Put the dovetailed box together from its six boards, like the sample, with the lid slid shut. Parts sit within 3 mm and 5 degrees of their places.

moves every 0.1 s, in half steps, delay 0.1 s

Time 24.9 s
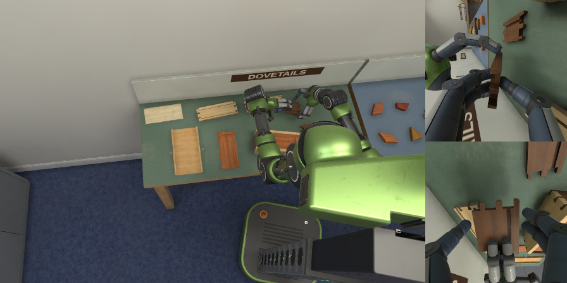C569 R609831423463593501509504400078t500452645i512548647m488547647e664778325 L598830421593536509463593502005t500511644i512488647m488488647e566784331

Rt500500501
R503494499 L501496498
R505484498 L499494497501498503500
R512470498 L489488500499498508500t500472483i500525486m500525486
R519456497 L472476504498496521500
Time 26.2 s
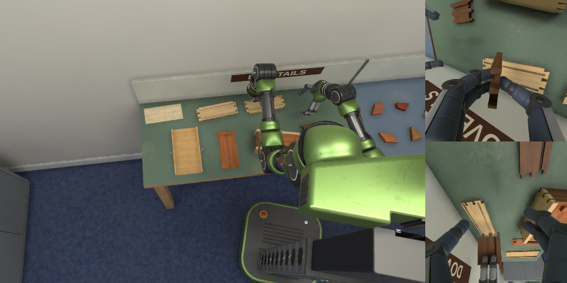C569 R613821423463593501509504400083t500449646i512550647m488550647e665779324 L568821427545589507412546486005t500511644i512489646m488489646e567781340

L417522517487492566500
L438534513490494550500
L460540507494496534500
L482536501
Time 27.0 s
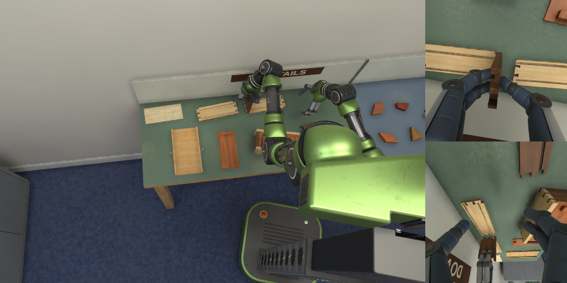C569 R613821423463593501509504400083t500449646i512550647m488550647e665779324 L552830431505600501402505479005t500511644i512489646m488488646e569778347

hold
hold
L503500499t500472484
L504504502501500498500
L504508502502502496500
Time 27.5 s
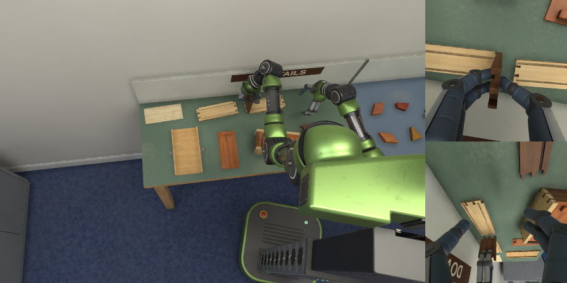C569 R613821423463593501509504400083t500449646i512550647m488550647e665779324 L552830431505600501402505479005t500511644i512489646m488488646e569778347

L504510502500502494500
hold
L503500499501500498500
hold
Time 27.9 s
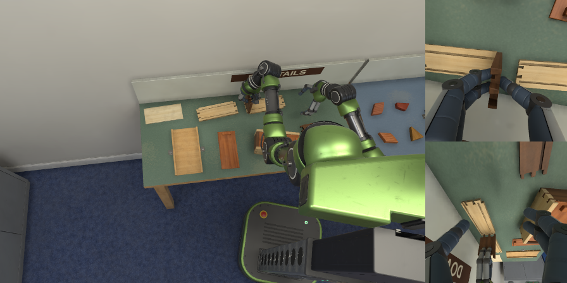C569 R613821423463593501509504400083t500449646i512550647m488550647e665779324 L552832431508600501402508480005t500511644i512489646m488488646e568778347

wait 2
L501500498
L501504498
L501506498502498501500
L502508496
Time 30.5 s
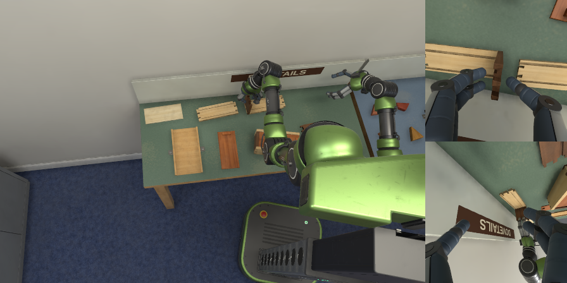C569 R644806438434572523469502405083t500449646i512550647m488550647e677780323 L553830431507600502402508480031t500524646i512476647m488476647e569778347

L573454492500538500500t500519500i500481500m500481500
L606478486500556500500t500517500i500482500m500482500
L628496480500568500500
R501498498 L634508472501572498500
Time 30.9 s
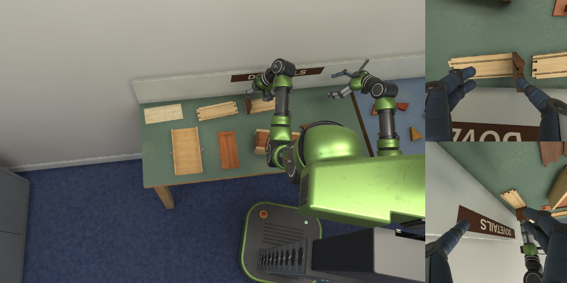C569 R644806438434572524469502405083t500449646i512550647m488550647e678780323 L564823430508600501400508499062t500541646i512461647m488461647e572779344

L631514467501572498500t500502500
L624518459500570500500
L619520455502570501500
L614522451502568501500
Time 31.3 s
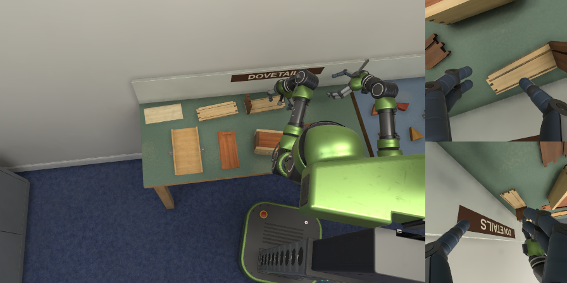C569 R644806438434572524469502405083t500449646i512550647m488550647e678780323 L590825424506600497412507548072t500545646i512456647m488456647e577782336

L612524445504568502500
L607526441504568502500
L603530437506568502500
L595536434506566502500
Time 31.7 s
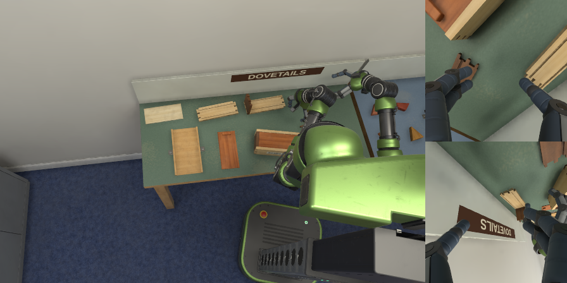C569 R644806438434572524469502405083t500449646i512550647m488550647e678780323 L608829416503600497436505577072t500545646i512455647m488456647e579784327

L588538435506562502500
L568536446506550502500
L547528461504536502500
L525516478
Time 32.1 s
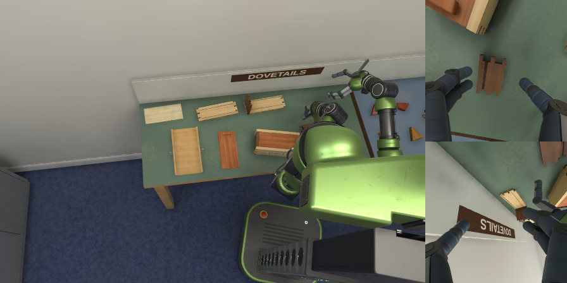C569 R644806438434572524469502405083t500449646i512550647m488550647e678780323 L624837404500600500472500596072t500545646i512455647m488456647e578786319

L509506489501508498500
L502500496
hold
hold
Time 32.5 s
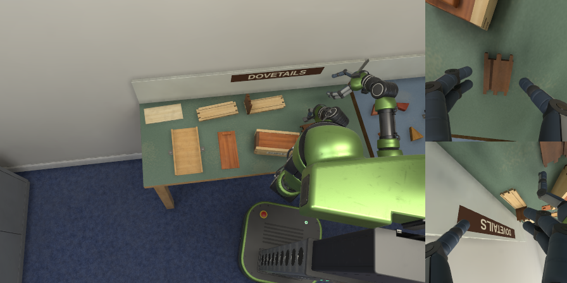C569 R644806438434572524469502405083t500449646i512550647m488550647e678780323 L627838402500600500478500598072t500545646i512455647m488456647e577786317

hold
hold
L498500499
R499500497
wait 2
R499498497
hold
L498500499
L500512500
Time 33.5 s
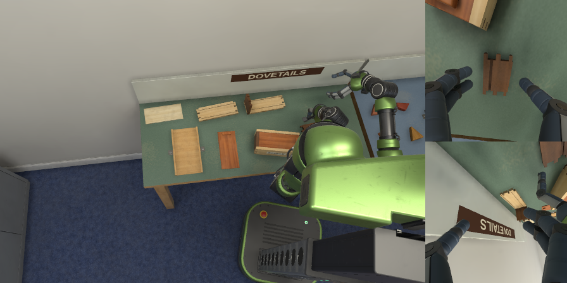C569 R644807438434572524469502405083t500449646i512550647m488550647e678780323 L626838402500600500478500598072t500545646i512455647m488456647e577786317

L501528503
L503544503
L503552503
L502548501
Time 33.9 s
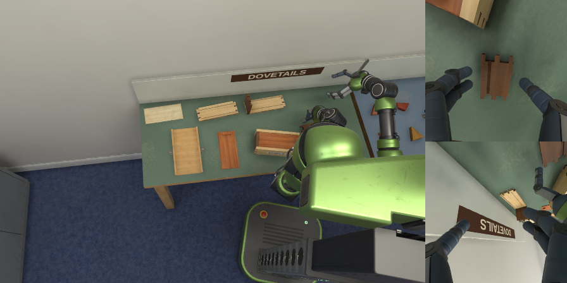C569 R644807438434572524469502405083t500449646i512550647m488550647e678780323 L627844403500600500478500598072t500545646i512455647m488456647e577786317

L501538498t500496500i500504500m500504500
L499524497t500489500i500512500m500512500
Lt500489500
Lt500489500i500511500m500511500
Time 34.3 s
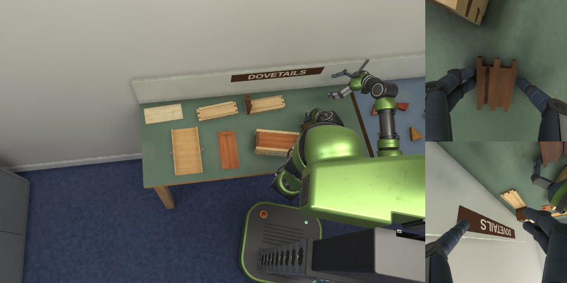C569 R644807438434572524469502405083t500449646i512550647m488550647e678780323 L627850403500600500478500597065t500542646i512459647m488459647e577786318

Lt500492498i500506499m500506499
Lt500479494i500515496m500515496
Lt500468488i500524493m500525493
Lt500468489i500525493m500526493
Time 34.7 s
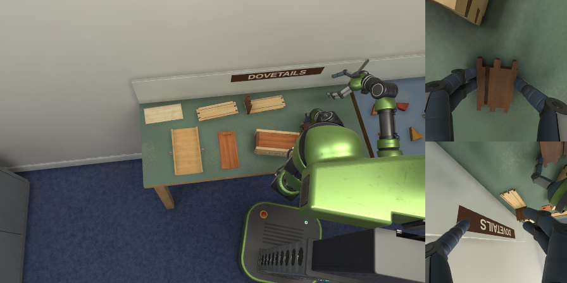C569 R644807438434572524469502405083t500449646i512550647m488550647e678780323 L627851403500600500478500597054t500535645i512464647m488464647e577786318

Lt500467488i500529492m500529492
Lt500468489
R499498497497500501500
R501498492495504502500 L501488498
R504498484489508506500t500503500i500496500m500496500 L500474500
R510498472477516512500t500511500i500488500m500488500 L502450501502504496500
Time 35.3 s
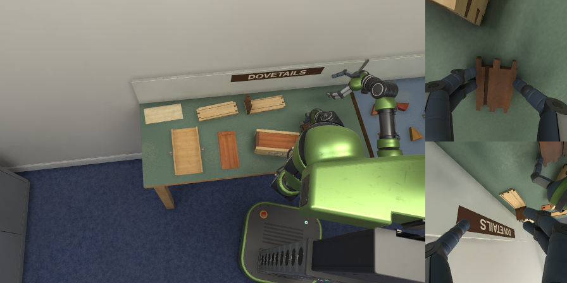C569 R644806438434572523468501405083t500449646i512550647m488550647e678780323 L627850403500600500478500597052t500534645i512464646m488464646e577786318

R514498462467522516500t500511500m500488500 L504432502505506489500
R518498453457530521500t500511500i500488500m500488500 L508420506508514477500
R521498446451532523500t500512500i500488500m500488500 L513416510512520466500
R519498445449532524500t500512500i500488500m500488500 L516414513515526459500
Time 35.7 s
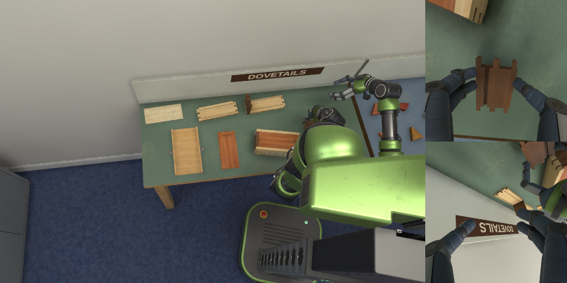C569 R646806433431570520459485410064t500459646i512540647m488539647e678781321 L628842404504600502480499598052t500534645i512464646m488464646e575786316

R518496447451532523500t500512500i500489500m500489500 L517410516520528452500
R519498449454532522500t500509498i500493499m500493499 L517414516524526454500
R520498448454532522500t500503500i500497500m500497500 L517420516525522456500
R521500446450532525500t500508498i500493499m500494499 L515436511521516466500
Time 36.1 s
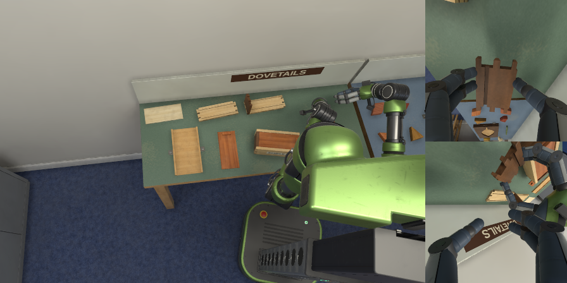C569 R650806423424563514446450433035t500474646i512526647m488526647e680782319 L632824407534594510497491600052t500534645i512464646m488464646e570786310

R522498444450532525500t500517494i500487496m500487496 L510454507515512474500
R521498446451530523500t500499500i500499500m500500501 L506476502
R518498451457526521500t500494502i500504501m500504501 L502490501
R512498462467520516500
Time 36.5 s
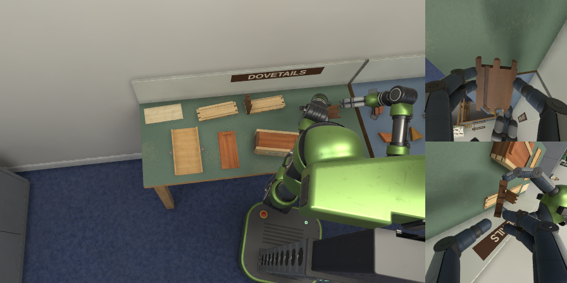C569 R654806413417555513445425463015t500485642i512517644m488517645e681782316 L634815409551585515503481598052t500534645i512464646m488464646e569786306

R509500473477514512500
R504498484487508505500
hold
R499498497
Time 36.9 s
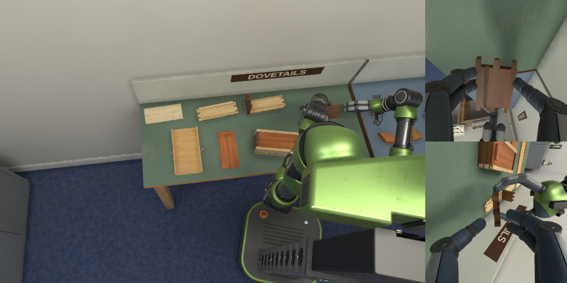C569 R655806408414550513449416481031t500475645i512524646m488524646e682783314 L634815409551585515503480598052t500534645i512464646m488464646e569786306

hold
hold
B500503504
B499511517
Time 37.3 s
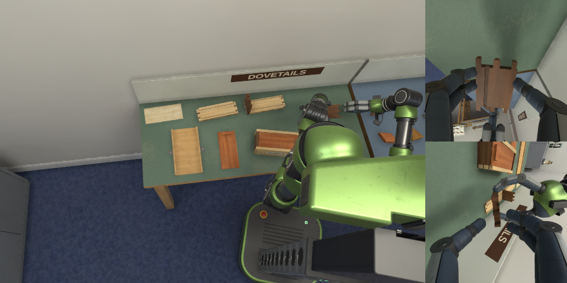C569 R655806408414550513449416483032t500475646i512524646m488524646e682783314 L634815409551585515503481598052t500534645i512464646m488464646e569786306

B499522535
L490498498501500498500 B498533550
B497539560
B496542564
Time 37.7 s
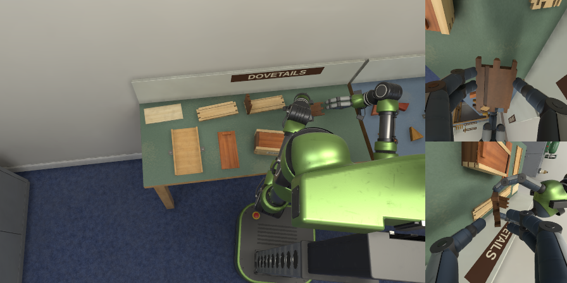C569 R637806411413549505451416478032t500475646i512524646m488524646e670783321 L615815410549585520494480598052t500534645i512464646m488464646e558786302

L497498497 B496540561
B497534552
B498524538
B499512521
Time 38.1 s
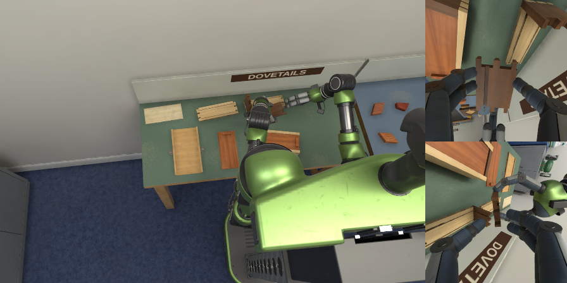C569 R593806413414550489454416470032t500475646i512524646m488524646e645783330 L572815408546584529476480595052t500534645i512464646m488464646e538786291

hold
hold
hold
hold
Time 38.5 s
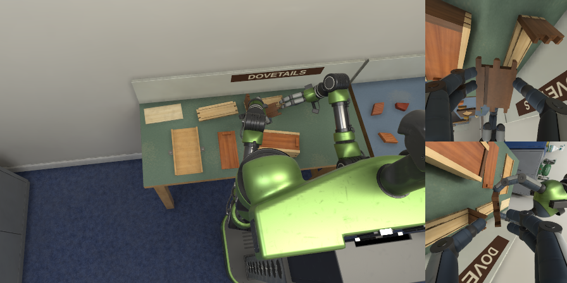C569 R587806412414550486456416468032t500475646i512524646m488524646e640783331 L566815407544584530473480594052t500534645i512464646m488464646e535786289

hold
R493498495500500500500
hold
hold
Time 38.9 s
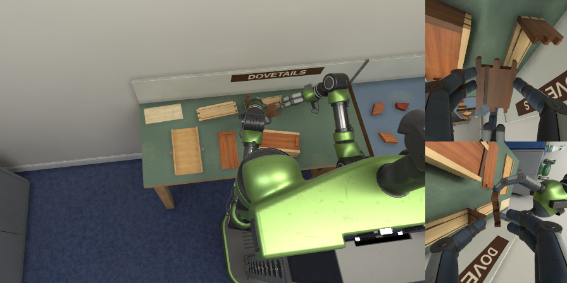C569 R586806412414550486456416468032t500475646i512524646m488524646e640783331 L566815407544584530473480594052t500534645i512464646m488464646e535786289

hold
R491504496
R477510492500498500500t500502500i500498500m500497500
R462518488t500505498i500496499m500496499
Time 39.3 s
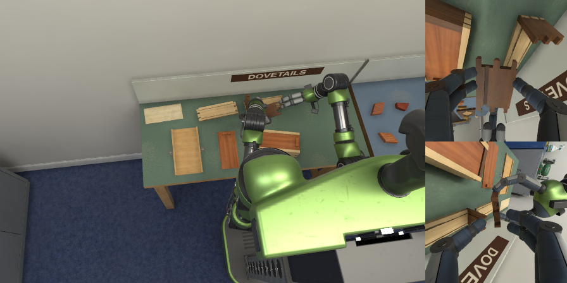C569 R586806412414550486456416468032t500475646i512524646m488524646e640783331 L566815407544585530473480594052t500534645i512464646m488464646e535786289

R457522488t500502500i500498500m500498500
R457522488t500506498i500496499m500496499
R465520491t500501501i500498501m500498501
R476512494t500503501i500496501m500496501
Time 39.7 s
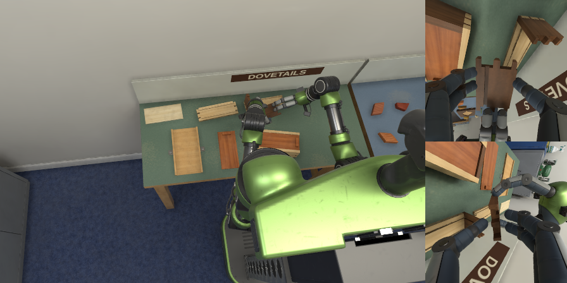C569 R579810410414550485457416468025t500479645i512521646m488521646e639783330 L566815407544584530473480594052t500534645i512464646m488464646e535786289

R489506495t500502501i500496501m500497501
Rt500504500i500495500m500495500
R499500497t500505500i500494500m500494500
Rt500505500i500494500m500494500
